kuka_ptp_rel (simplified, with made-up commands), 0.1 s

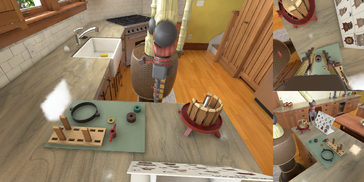R joints 4 2 35 102 1 40 -77, 533 -35 237, -1 1 -100, 95 -30 -1, 28. Torso joints 413. Base. Camera 1028 -127 653, -79 -1 -62, -2 100 1

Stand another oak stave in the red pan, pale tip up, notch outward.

PTP_REL {A1 2.76, A2 1.57, A3 -0.35, A4 -1.73, A5 -0.03, A6 0.37, A7 -4.17}
